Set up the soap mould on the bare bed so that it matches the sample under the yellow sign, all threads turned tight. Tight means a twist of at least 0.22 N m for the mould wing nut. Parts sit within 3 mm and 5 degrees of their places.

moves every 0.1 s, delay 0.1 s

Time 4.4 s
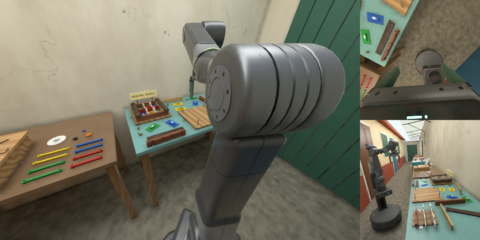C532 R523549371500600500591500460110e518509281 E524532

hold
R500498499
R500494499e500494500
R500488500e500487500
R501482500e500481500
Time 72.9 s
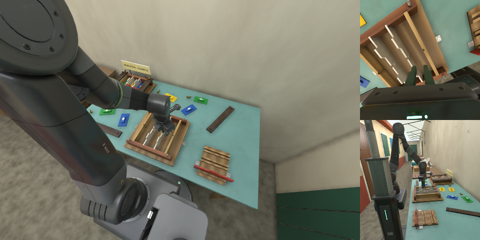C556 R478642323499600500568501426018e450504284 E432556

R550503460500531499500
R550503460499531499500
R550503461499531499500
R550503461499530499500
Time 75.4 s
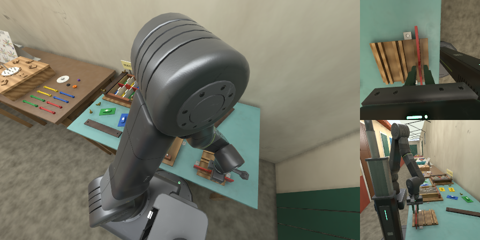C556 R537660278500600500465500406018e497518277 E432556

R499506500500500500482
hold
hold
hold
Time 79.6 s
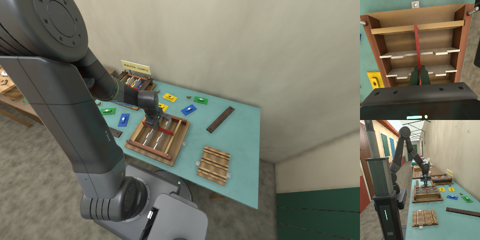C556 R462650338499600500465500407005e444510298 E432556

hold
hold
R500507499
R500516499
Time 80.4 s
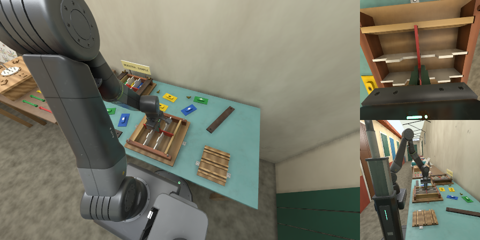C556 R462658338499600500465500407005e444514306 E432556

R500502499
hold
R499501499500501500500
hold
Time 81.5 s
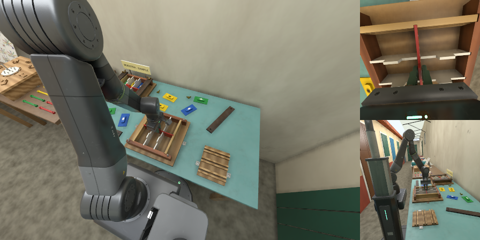C556 R462659338500600500464500407019e444515307 E432556

hold
hold
R499491499
R498482500
R494475502500499500500
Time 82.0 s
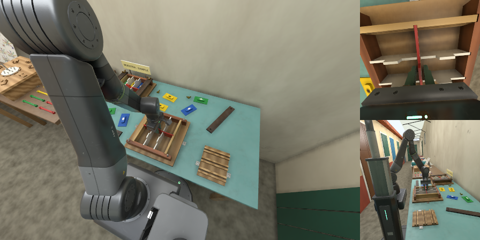C556 R462658338500600500464500407018e444514306 E432556

R486474505500498500540
R468484513500496500540
R452497520500494500540
R446506523500492500540
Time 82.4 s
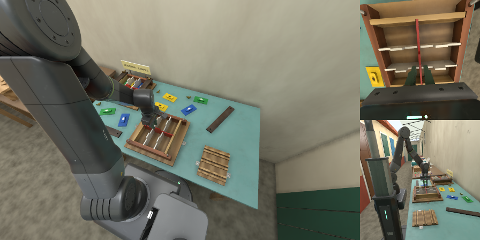C556 R454649341500600500467500406018e440510298 E432556

R445509523500490500533
R445510523500489500500
R446510523500489501500
R446511523500490501500
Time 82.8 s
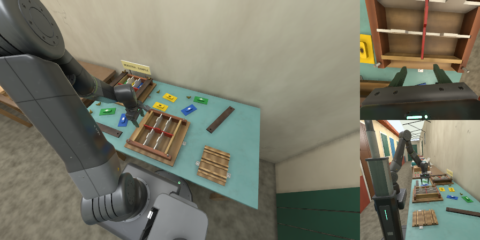C556 R431652351501600500481500402070e427514303 E432556

R447511522500490501500
R451512520500491501500
R457513518501493501500
R466514514501495500500
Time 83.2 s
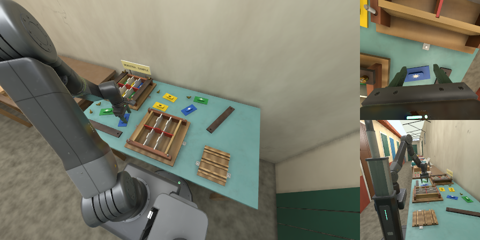C556 R408657361500600499496499400070e414521310 E432556

R476514510500497500500
R487512505
R496509501
R500506499
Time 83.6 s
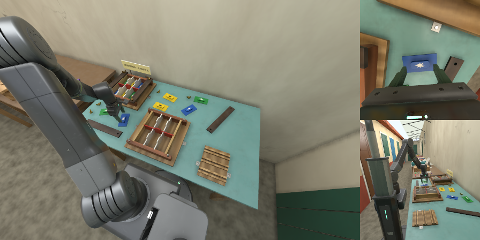C556 R397663366501600499501499400070e406528315 E432556

R501503499
hold
hold
R500499499
hold
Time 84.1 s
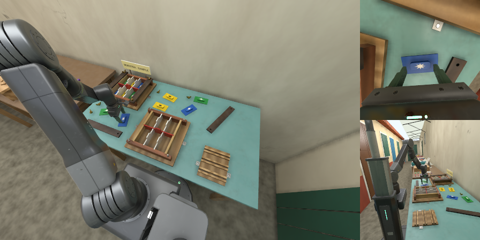C556 R396665366500600500501500400070e406529316 E432556

hold
R501499499
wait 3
R501503498
R501507498
R501509498
R501509498
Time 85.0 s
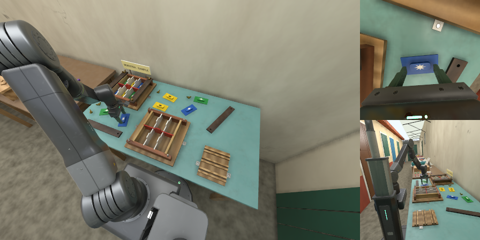C556 R397667366500600500501500400070e405530317 E432556

R501507499
R500504499501499500460
R500501499501499500460
R501500499500500500460
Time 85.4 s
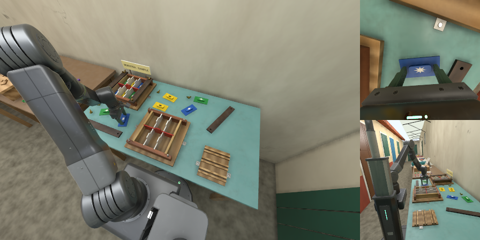C556 R397670366500600500501500400070e404532318 E432556

R501500499
R500499499500500500460
R500499498500500500490
R501498499500500501490
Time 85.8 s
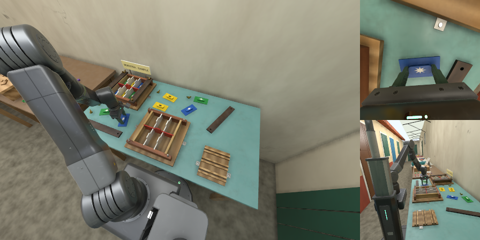C556 R397670366500600500502500400059e404532318 E432556

R502492498500500501490
R504485496500501500500
R513479488500503500500
R524476480500505500500
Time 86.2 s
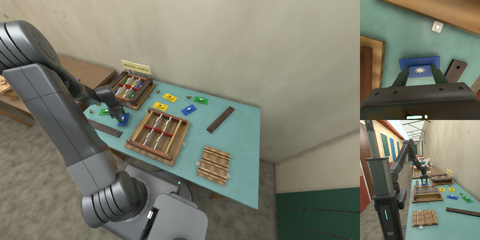C556 R398666364500600500500500400059e406530316 E432556

R533474473500507500500
R538475468500510499500
R540476466500511499500
R541477465500511500500
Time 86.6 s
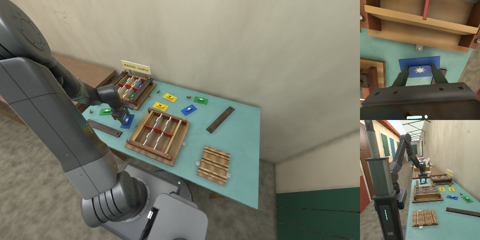C556 R413655353500600500488500401059e416518306 E432556

R542478465499511500500
R541480466499511499500
R538484468500509499500
R533488472500507500500
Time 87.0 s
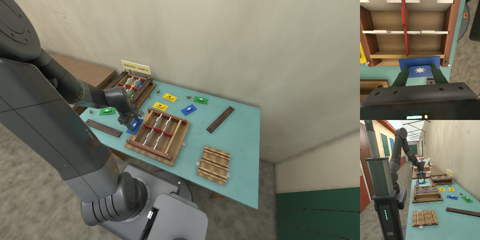C556 R431646338500600500472500404059e428509293 E432556

R524498479500505500500
R516508486
R508511493499501499500
R502509498
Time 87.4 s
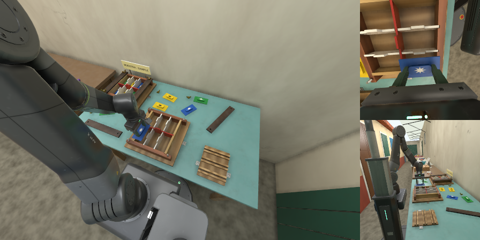C556 R441647330499600500466500406059e434506288 E432556

R499506499
R499503499
hold
hold
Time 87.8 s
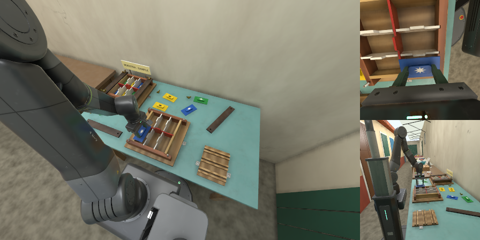C556 R441649330500600500465500406059e433507291 E432556

hold
R500501500
R500502500501501500500
R500506500
R500510499500500500500
R500512499
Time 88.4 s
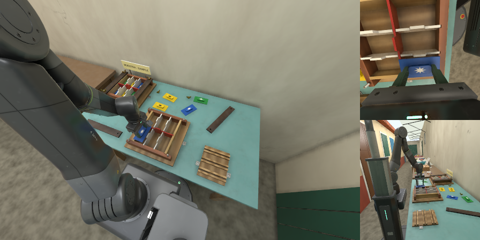C556 R441651330500600500465500406059e433508293 E432556

R500511499
R500508499
R499504499
hold
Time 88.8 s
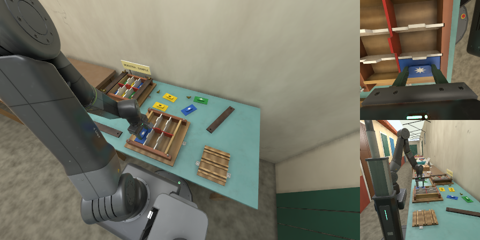C556 R441656330500600500465500406059e432511298 E432556

R500500499
hold
hold
R499508499
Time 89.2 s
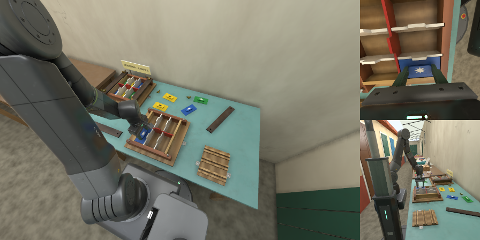C556 R441656330500600500465500406059e431511299 E432556

R499516499
R500520499
R500518499
R500512499
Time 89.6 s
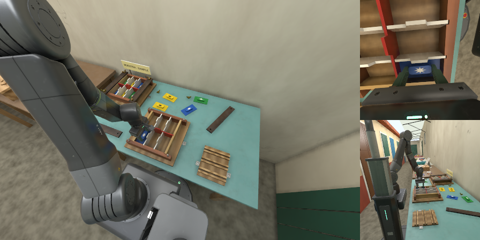C556 R441662330500600500465500406059e430515306 E432556

R500506499500500500510
R500502499500500500509
hold
hold
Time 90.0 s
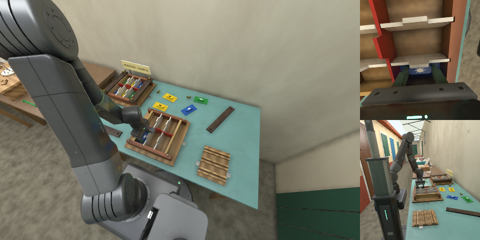C556 R441666330500600500465500406059e429518310 E432556

hold
hold
hold
hold
R500491499
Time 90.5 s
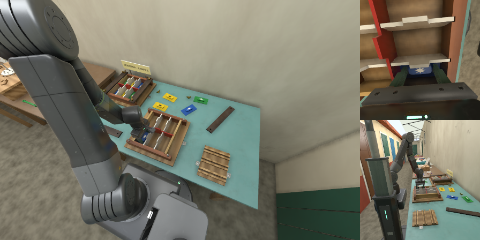C556 R441666330500600500465500406068e429518310 E432556

R500480499
R500471498
R502468501500500500503
R514470512500502500500
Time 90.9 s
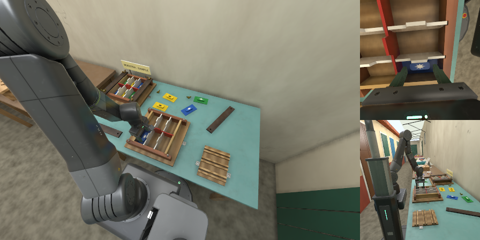C556 R441658330500600500465500406068e431512301 E432556

R529476524500505500500
R540486532500508500500
R545494537500509499500
R547498539500510499500
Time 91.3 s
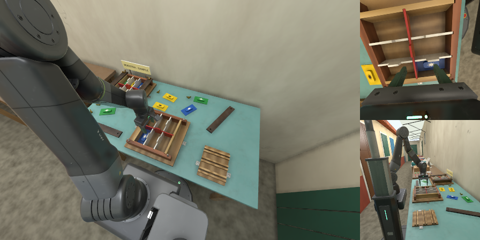C556 R452648340499600500458500409071e439509296 E432556

R548500539500512499500
R548501539500513499500
R548501539500513500500
R547501539501512500500
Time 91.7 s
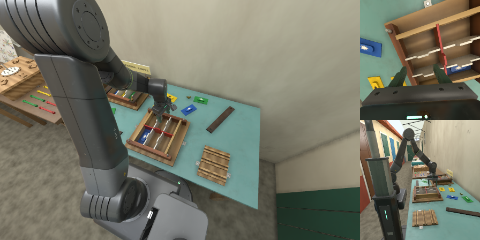C556 R473647357500600500443499418071e450515307 E432556

R547501539501512499500
R547503539500512499500
R546507538500512499500
R542515534501510499500
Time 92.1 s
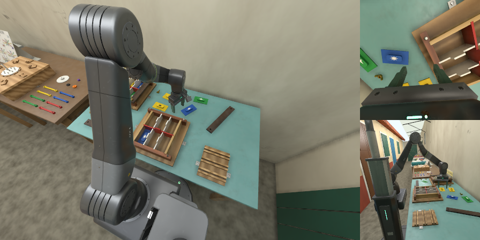C556 R494648375499600500429499430071e461525318 E432556

R535522529501508499500
R523527520500506500500
R512528511500504500500
R504522504501502499500
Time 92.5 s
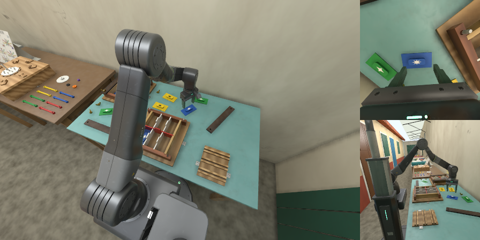C556 R510657388499600499420499440071e471539329 E432556

R500514500
R499507499
R499504499
hold
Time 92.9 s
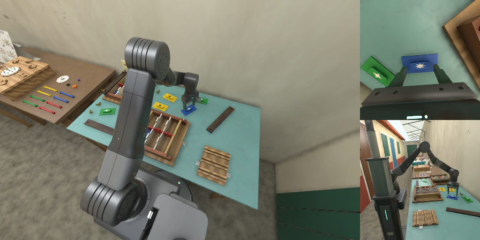C556 R511665389500600500419500441071e472543332 E432556

hold
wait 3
R498500500
hold
hold
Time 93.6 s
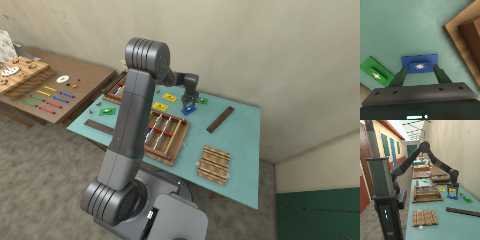C556 R511665389500600500419500441071e472543332 E432556

hold
R499503500
R499507500
R499509499
R499508499
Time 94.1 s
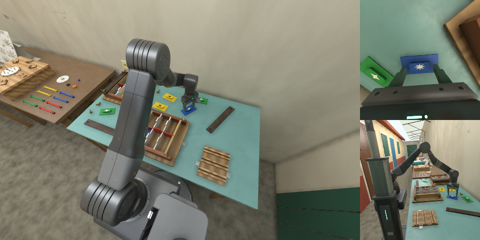C556 R511667389500600500419500441071e472545333 E432556

R499506499
R499504500500501500460
R499502500500501500460
R499500499500500500460
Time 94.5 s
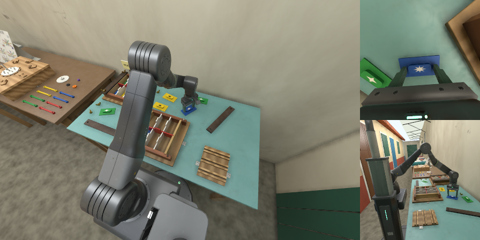C556 R511670389500600500419500442071e473546334 E432556

hold
hold
R500499500500500500460
R500498500500500500490
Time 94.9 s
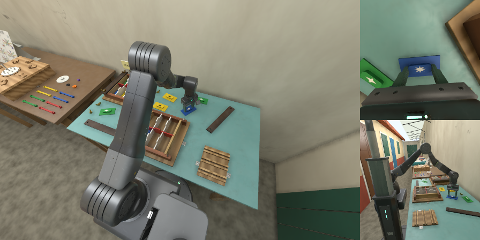C556 R510670389500600500419500442059e473547334 E432556

R499492499500499500490
R498483498500498500490
R495473493500496500500
R490465485500493500500
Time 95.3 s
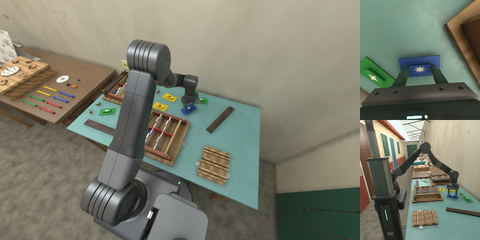C556 R510667389500600500420500441059e472544333 E432556

R483463474500488500500
R476467465500485500500
R471474459500483500500
R469480455499482500500
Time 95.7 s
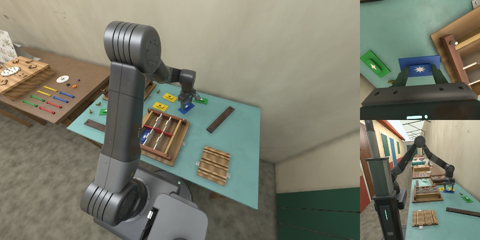C556 R504652379500600501431500428059e467530321 E432556

R469484453499483500500
R469487454500484500500
R472491457500486500500
R475495462499489500500
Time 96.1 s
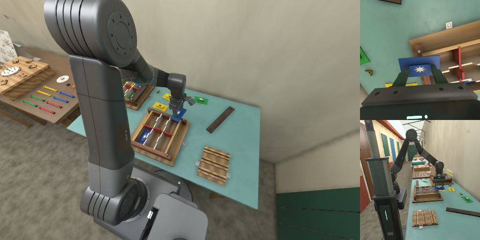C556 R491645359500600501452501412059e458516306 E432556

R481503473499493501500
R488511483500496501500
R494513492500498500500
R498509497
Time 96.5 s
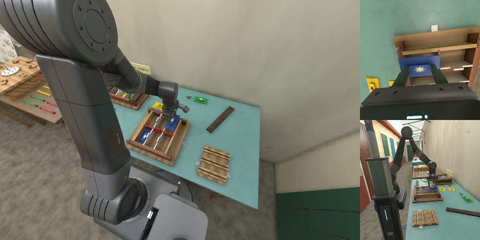C556 R483646347500600500463500407059e454512300 E432556

R499505499
R500503500
hold
hold
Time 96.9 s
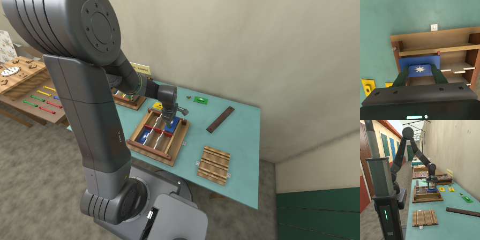C556 R482649346500600500464500407059e455513303 E432556

R499499499
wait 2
R499500499
R498502499500499500500
R498506499
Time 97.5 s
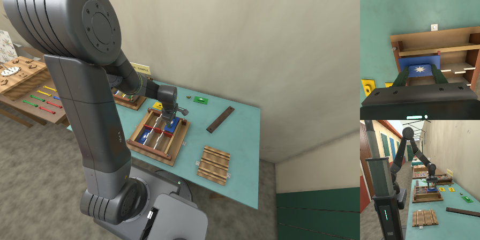C556 R482649346500600500464500407059e455513303 E432556

R499510499
R500512499
R500511499
R499508499
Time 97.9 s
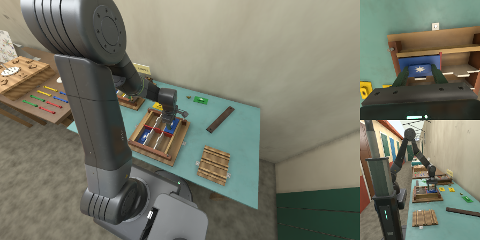C556 R482654346500600500464500407059e455515306 E432556

R499504499
R499501499
hold
hold
R500508499
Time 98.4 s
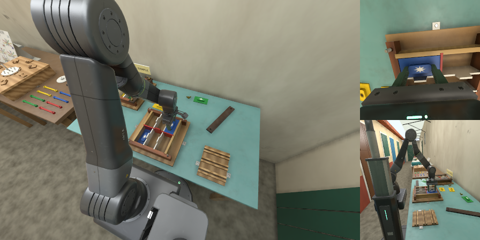C556 R482656346500600500464500407059e456516308 E432556

R500517499
R499520500
R499518500
R499513499
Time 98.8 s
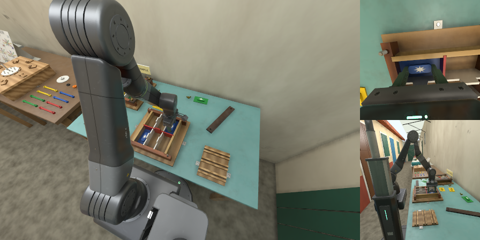C556 R482662346500600500464500407059e457520313 E432556

R500507499500500500510
R500502499500500500509
hold
R499500499
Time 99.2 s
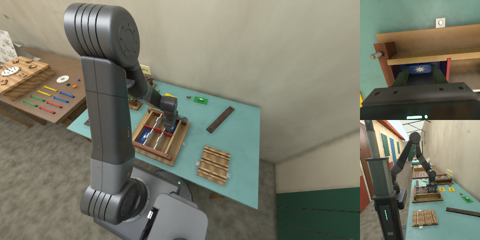C556 R482666346500600500464500407065e458523316 E432556

hold
hold
hold
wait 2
R500491500
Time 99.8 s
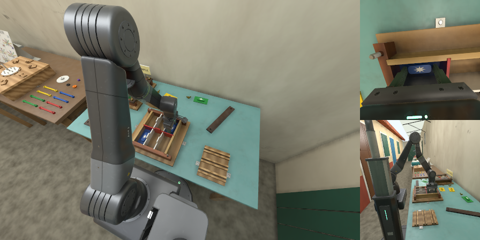C556 R482666346500600500464500407068e458523316 E432556

R500481500
R499472499
R498468501500499500503
R493468513500491500500
